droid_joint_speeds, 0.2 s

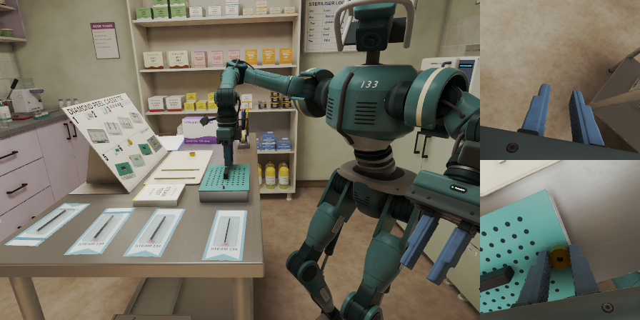R joints 115 50 -119 111 -78 76 99, 429 -223 56, 0 0 -100, -68 -73 0, 23. L joints 23 62 0 107 -120 82 12, 516 436 110, 64 -3 -77, -6 -100 -1, 24. Torso joints 375. Base. Camera 875 575 367, -50 -81 -32, -85 53 -3

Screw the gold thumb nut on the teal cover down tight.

[0.09, -0.03, -0.12, 0.00, 0.07, -0.06, 1.01, 0.88, 0.00, 0.00, 0.00, 0.00, 0.00, 0.00, 0.00, 0.78, -0.001, 0.000, 0.000, 0.00]
